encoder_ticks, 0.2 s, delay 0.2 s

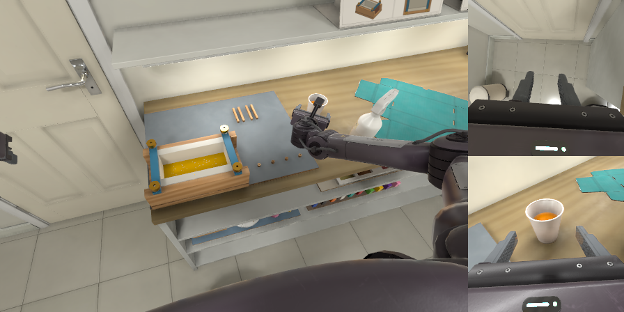R joints 53 54 -91 76 19 -60 -80, 649 -477 67, 70 -63 -34, -67 -74 0, 96. L joints 126 67 -121 110 -77 -15 -53, 532 386 258, 43 25 -87, 2 -96 -26, 39. Torso joints 812. Base. Head -16 54. Camera 126 -20 653, 56 -16 -81, -28 -96 0
2646,2665,1008,2909,2259,1365,1136,96,3480,2812,666,3302,1171,1880,1449,39,812,0,0,2048,1865,2660

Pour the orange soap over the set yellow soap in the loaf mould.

2643,2648,1018,2868,2244,1389,1144,96,3479,2811,666,3302,1171,1880,1449,39,812,0,0,2048,1865,2660
